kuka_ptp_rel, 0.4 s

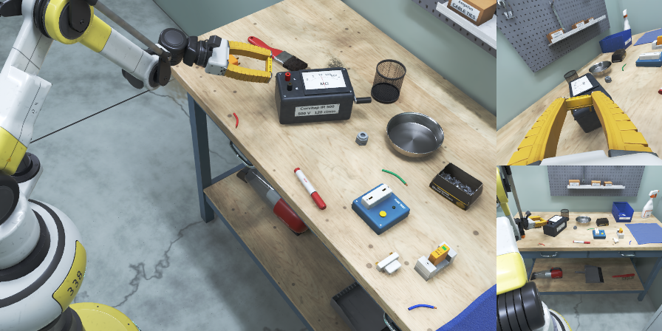R joints -68 53 146 -70 56 -88, 500 607 157, 93 22 -29, 15 -96 -23, 50. Torso joints 196. Camera 656 -546 1166, -11 62 -77, 98 18 0

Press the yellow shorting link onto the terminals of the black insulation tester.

PTP_REL {A1 4.09, A2 5.98, A3 3.80, A4 -17.34, A5 -8.17, A6 -1.76}
GRIP(39.7)
